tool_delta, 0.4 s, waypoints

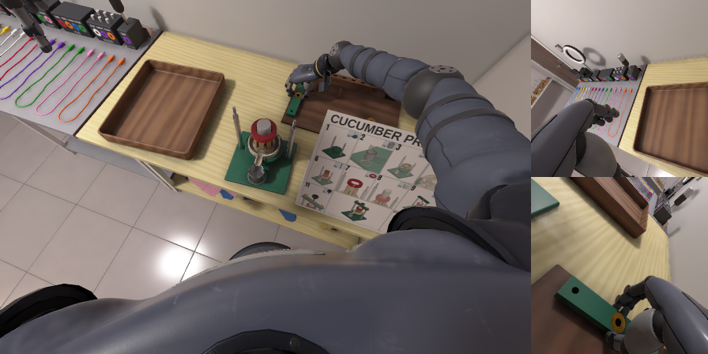R 122 628 613, 3 99 10, -94 0 35, 27, tips 15 25 124, 23 67 125, 6 67 125, -10 41 57, -22 41 52. L -368 224 375, 0 100 1, 46 0 -89, 96, tips 15 12 123, 21 -106 124, 4 -106 125, -13 -107 122, -28 -104 102. Base. Head -12 66. Camera 654, 0 91 41, 100 0 0

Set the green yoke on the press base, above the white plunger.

R499500498500500500485t501521494i499489497m499491496r499503498l500501498 L500500500
